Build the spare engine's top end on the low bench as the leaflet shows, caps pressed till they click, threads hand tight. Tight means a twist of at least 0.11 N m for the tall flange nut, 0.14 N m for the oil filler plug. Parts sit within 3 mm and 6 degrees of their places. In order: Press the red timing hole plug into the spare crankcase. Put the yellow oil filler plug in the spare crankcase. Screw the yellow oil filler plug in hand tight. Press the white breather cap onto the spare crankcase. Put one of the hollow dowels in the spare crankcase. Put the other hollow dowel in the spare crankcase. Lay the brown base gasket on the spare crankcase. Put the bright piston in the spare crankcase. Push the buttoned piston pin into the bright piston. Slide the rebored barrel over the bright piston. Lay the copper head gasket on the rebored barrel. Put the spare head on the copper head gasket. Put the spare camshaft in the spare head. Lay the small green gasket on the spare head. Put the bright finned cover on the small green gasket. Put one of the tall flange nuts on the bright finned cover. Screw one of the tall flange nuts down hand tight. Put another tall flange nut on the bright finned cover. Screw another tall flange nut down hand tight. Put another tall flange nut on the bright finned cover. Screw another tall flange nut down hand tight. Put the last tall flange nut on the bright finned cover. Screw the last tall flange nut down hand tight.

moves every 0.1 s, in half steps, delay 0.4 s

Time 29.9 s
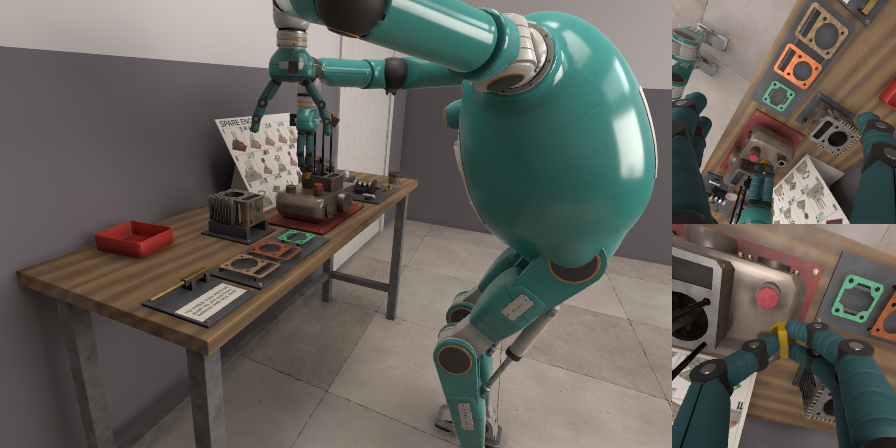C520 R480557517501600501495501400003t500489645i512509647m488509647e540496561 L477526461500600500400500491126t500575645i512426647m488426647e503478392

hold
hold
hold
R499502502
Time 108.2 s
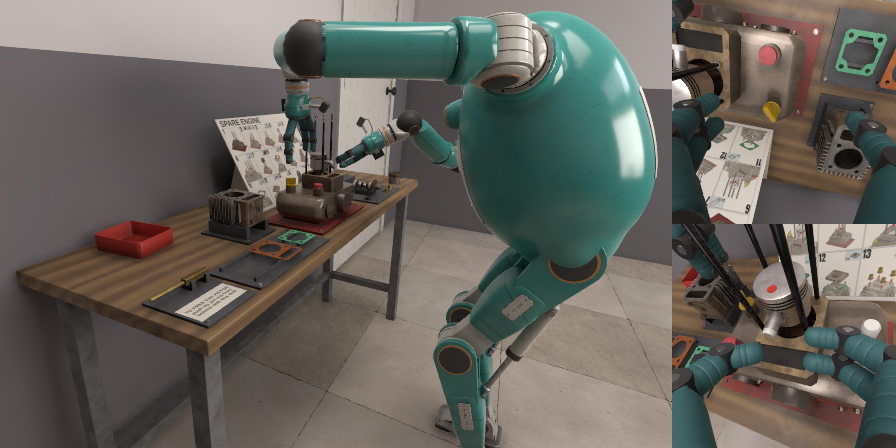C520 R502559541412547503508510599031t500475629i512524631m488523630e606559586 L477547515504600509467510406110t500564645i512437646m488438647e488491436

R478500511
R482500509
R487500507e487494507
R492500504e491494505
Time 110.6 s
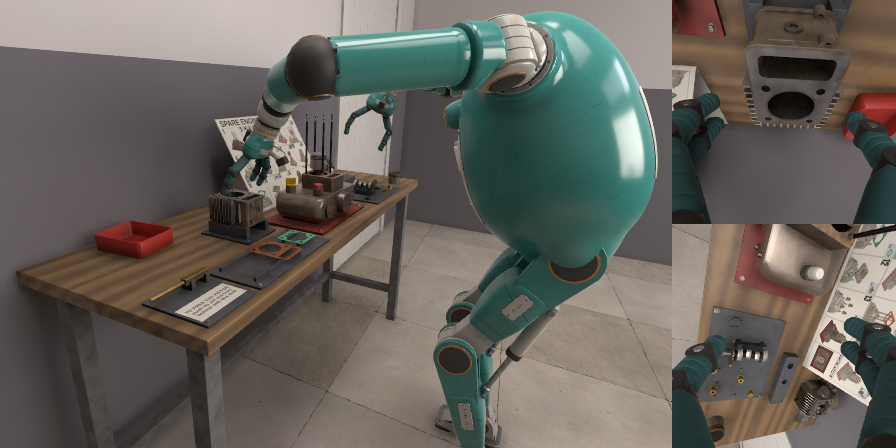C520 R526543576469595503406469486103t500439646i512559647m488560647e600497624 L441568497455587521457499410110t500564645i512437646m488438647e492499416

R507498513502476488500
hold
R500500500
L499502502
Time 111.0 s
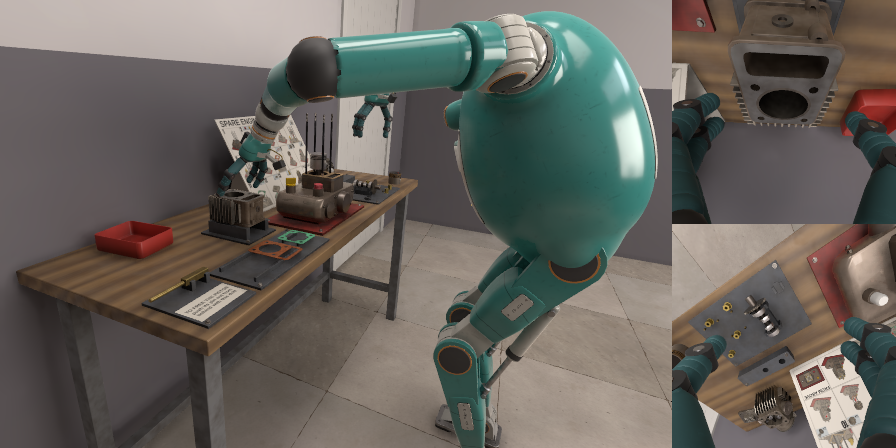C520 R532541588496600500425497434103t500439646i512559647m488560647e599493624 L441568497455587521457500410110t500564645i512437646m488438647e492499416

L495518503
L492536504
L493540502
L496532502
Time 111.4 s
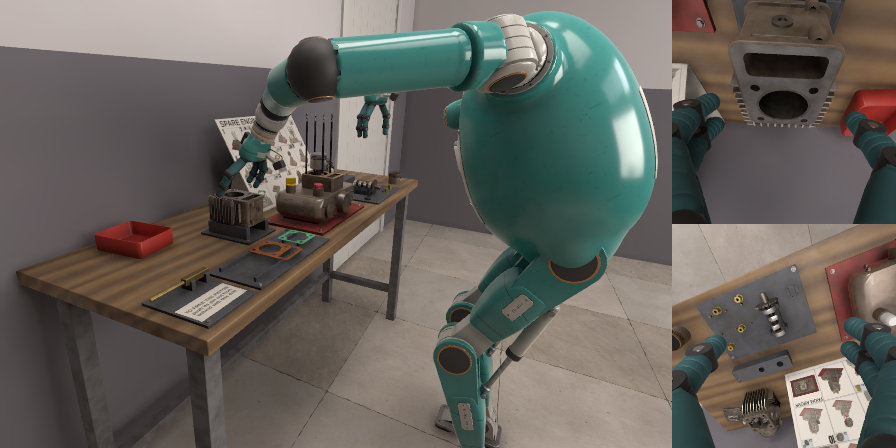C520 R533541589501600501432501427103t500439646i512559647m488560647e598493623 L441568497455587521457500410110t500564645i512437646m488438647e492499416

L497528503
L497528503
L499518502
hold
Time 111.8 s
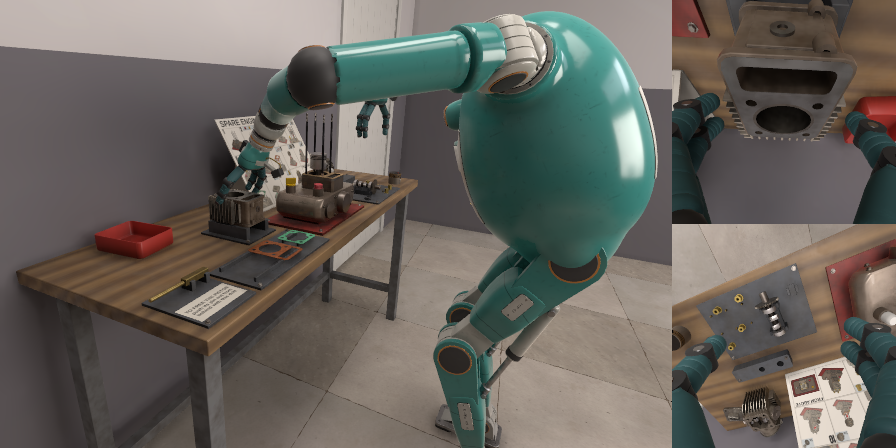C520 R533541589501600501432501427103t500439646i512559647m488560647e598493623 L440574497455587521457500410110t500564645i512437646m488438647e492503418

hold
Lt500495500i500504500m500503500
Lt500493500i500506500m500505500
hold
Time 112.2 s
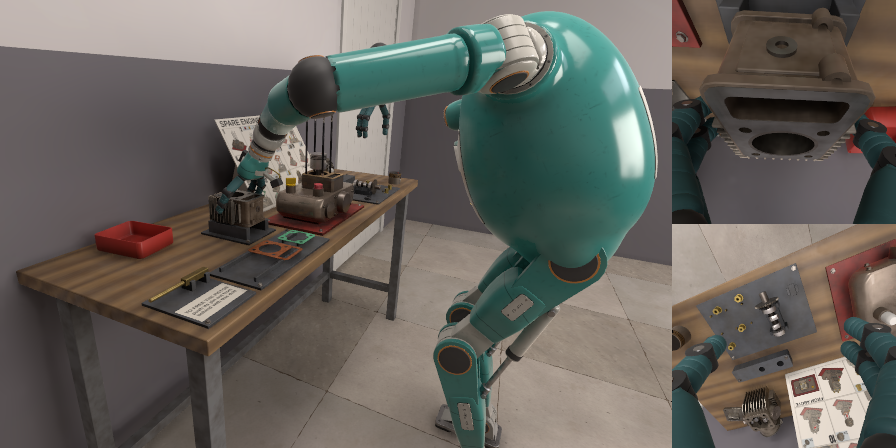C520 R533541589501600501432501427103t500439646i512559647m488560647e598493623 L439579498455587521457500410110t500564645i512437646m488438647e492506419

Lt500497500i500506500m500505500
Li500506500m500505500
Lt500499500i500506500m500505500
Lt500498500i500501500m500505500
Lt500497500m500505500
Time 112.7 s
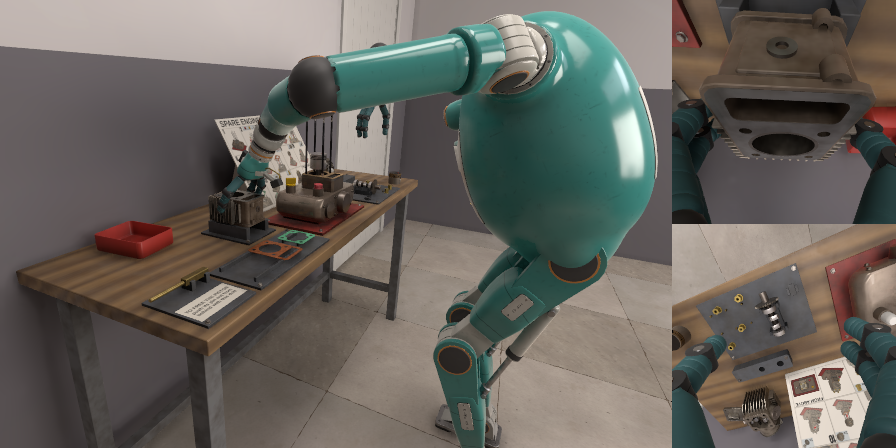C520 R533541589501600501432501427103t500439646i512559647m488560647e598493623 L439579498455587521457500410099t500558645i512442646m488442647e492506419

Lt500497501i500505501m500503501
Lt500483501i500516501m500514501
Lt500470498i500526499m500524499
Lt500464496i500529498m500528498
Lt500464495i500530497m500529497
hold
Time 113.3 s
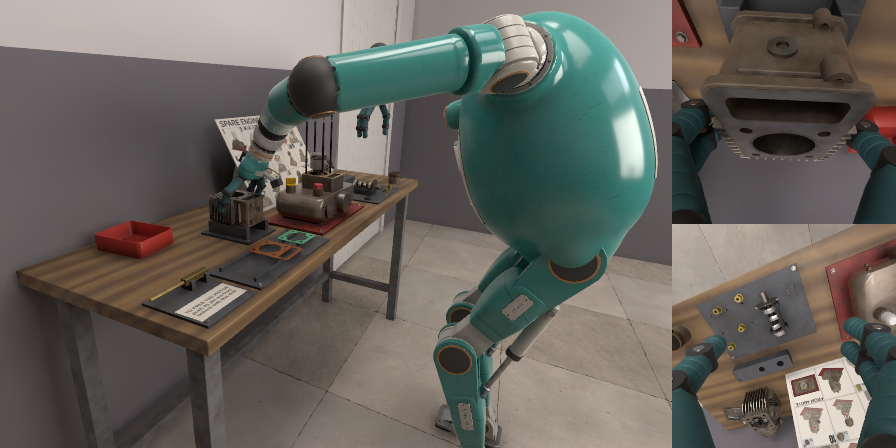C520 R533541589501600501432501427103t500439646i512559647m488560647e598493623 L439579498455587521457500410093t500556646i512446646m488446647e492506419

L500500500499498502500i500531497
Lt500465496
L500500500
hold
L500498500
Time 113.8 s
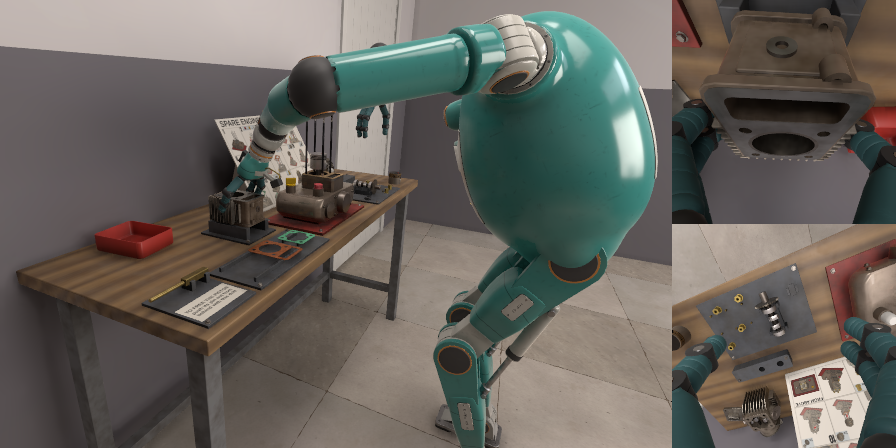C520 R533541589501600501432501427103t500439646i512559647m488560647e598493623 L439579498455587521457500410089t500554645i512447647m488447647e492506419

L500494500
L500492500
L500490500
L500486500
L500482500
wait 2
L502490501
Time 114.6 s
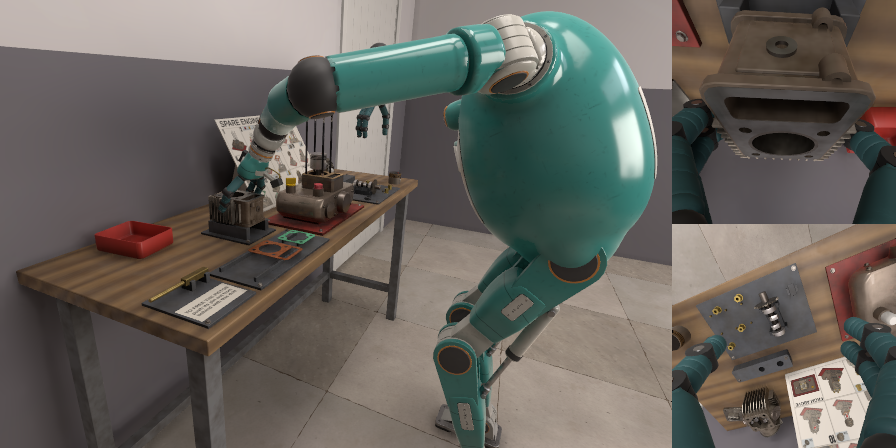C520 R533541589501600501432501427103t500439646i512559647m488560647e598493623 L439579498455587521458500409089t500554646i512447647m488447647e492506419

hold
hold
L503480500
L503472500
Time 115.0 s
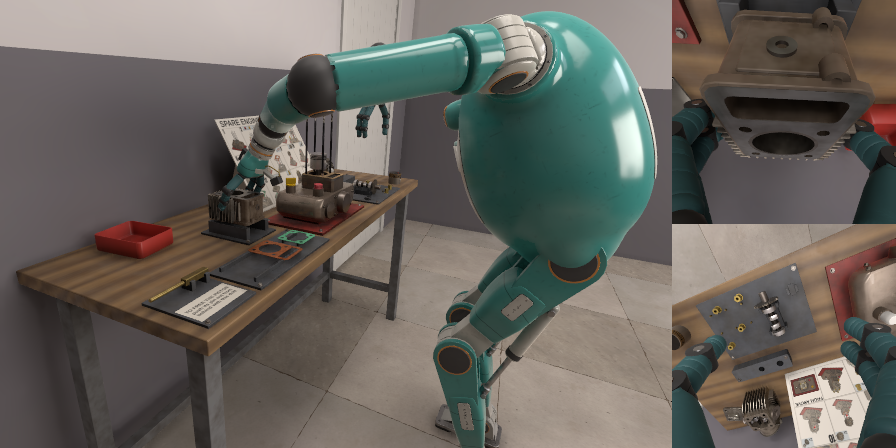C520 R533541589501600501432501427103t500439646i512559647m488560647e598493623 L439578498455587520458499409089t500554646i512447647m488447647e492505419

L503466500
L504466498e498478496
L503456500e498472493
L502446501e498472493
L503444500e498474493
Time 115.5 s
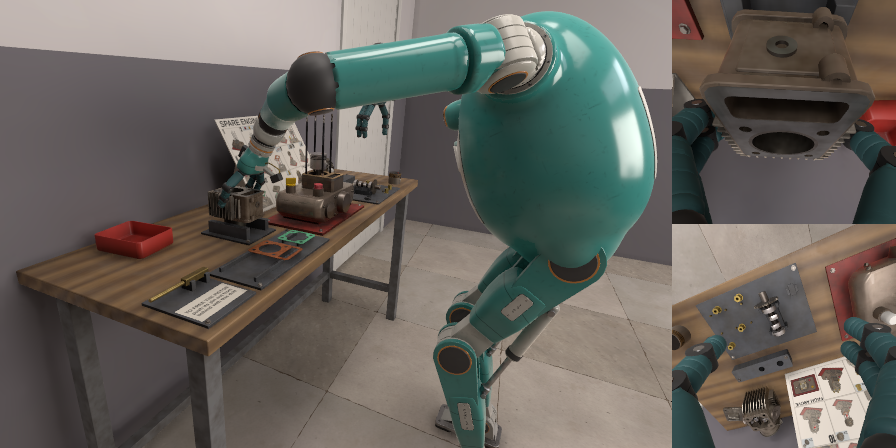C520 R533541589501600501432501427103t500439646i512559647m488560647e598493623 L439574498454587520458499409090t500554646i512447647m488447647e492503418

L503442500e499472492
L503442500e499472494
L501442498e499472494
L502440501e499472494
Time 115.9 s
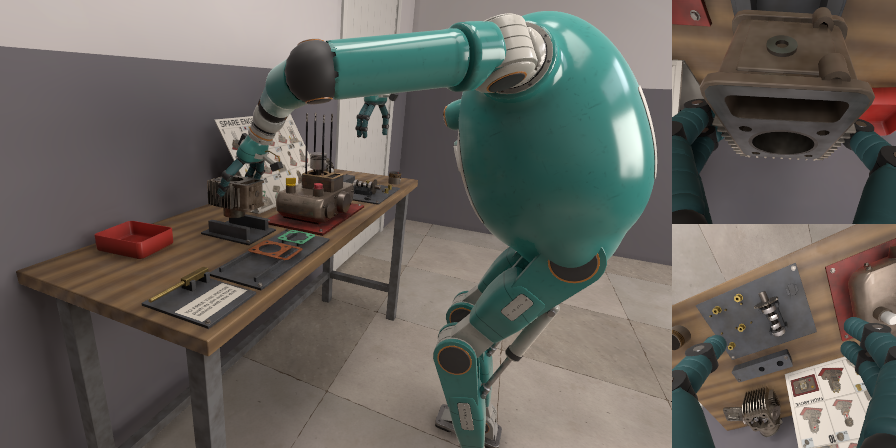C520 R533541589501600501432501427103t500439646i512559647m488560647e598493623 L439567498454587520458499409090t500554646i512447647m488447647e491499418

L503446500e500476497
L504442501e501474496
L506442502e500474500
L511444506e500476500
